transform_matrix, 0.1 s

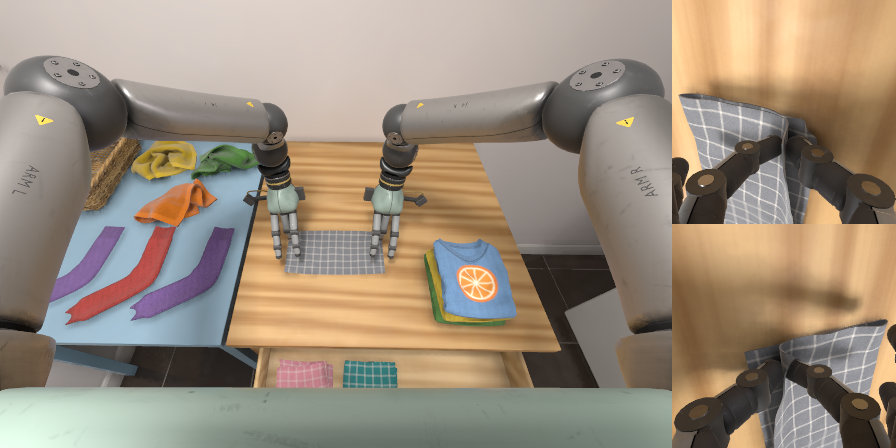R 537 -111 827, -31 12 -94, -95 -3 31, 0, tips 0 -9 146, 23 78 145, 0 7 148, -23 78 145. L 536 116 830, -32 -13 -94, 95 -4 -32, 0, tips 0 10 146, 23 -85 143, 0 -8 148, -23 -78 145. Base. Head 0 54. Camera 129 0 1444, 58 0 -82, 0 -100 0
right matrix: -0.009 -0.950 -0.312 0.537 -0.992 -0.031 0.124 -0.111 -0.127 0.310 -0.942 0.827; gripper: 0.000; thumb: 0.000 -0.009 0.146; index: 0.023 0.078 0.145; middle: 0.000 0.007 0.148; ring: -0.023 0.078 0.145
left matrix: -0.007 0.948 -0.319 0.536 0.991 -0.036 -0.127 0.116 -0.132 -0.317 -0.939 0.830; gripper: 0.000; thumb: 0.000 0.010 0.146; index: 0.023 -0.085 0.143; middle: 0.000 -0.008 0.148; ring: -0.023 -0.078 0.145
base: 0.000 0.000 0.000
head: 0.001 0.950

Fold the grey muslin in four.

right matrix: -0.009 -0.950 -0.311 0.537 -0.992 -0.031 0.124 -0.111 -0.127 0.309 -0.942 0.828; thumb: 0.000 -0.003 0.142; index: 0.023 0.082 0.143; middle: 0.000 -0.004 0.142; ring: -0.023 0.082 0.143
left matrix: -0.007 0.948 -0.318 0.536 0.991 -0.036 -0.127 0.116 -0.132 -0.316 -0.940 0.830; thumb: 0.000 0.003 0.142; index: 0.023 -0.088 0.140; middle: 0.000 0.003 0.141; ring: -0.023 -0.083 0.143
head: 0.003 0.950
